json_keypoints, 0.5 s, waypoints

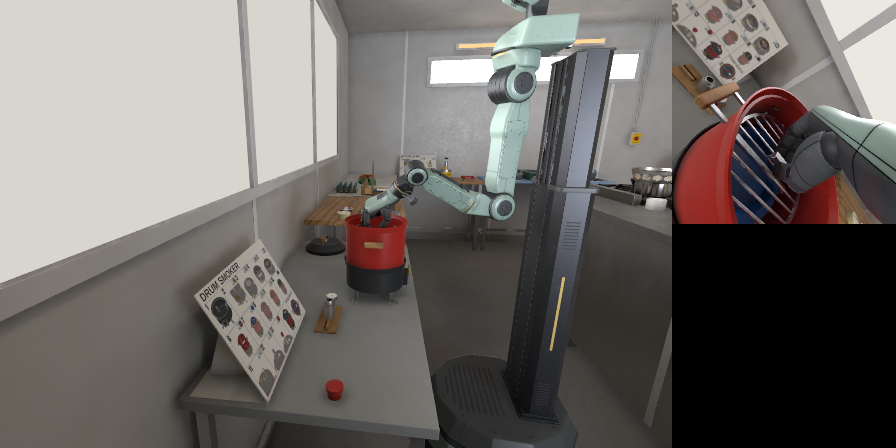R 512 82 252, 6 -32 -95, 99 12 2, 6, tips 20 44 147, 30 70 149, 9 69 149, -13 51 67. Base. Camera 406 1312 597, 20 -95 -25, -98 -20 0
{"arm": {"points": [505.0, 120.8, 365.8, 499.2, 80.9, 252.1, 524.8, 84.1, 252.6], "thumb": [20.5, 44.3, 147.3], "index": [30.1, 69.8, 149.0], "middle": [9.2, 68.7, 149.0], "ring": [-13.4, 51.2, 67.0]}, "base": [0.0, 0.0, 0.000]}

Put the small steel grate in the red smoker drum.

{"arm": {"points": [504.7, 120.7, 350.5, 502.2, 81.3, 236.7, 522.0, 83.8, 237.2], "thumb": [21.7, 71.3, 136.1], "index": [28.1, 56.5, 143.7], "middle": [7.2, 54.6, 141.7], "ring": [-13.4, 51.3, 67.0]}}
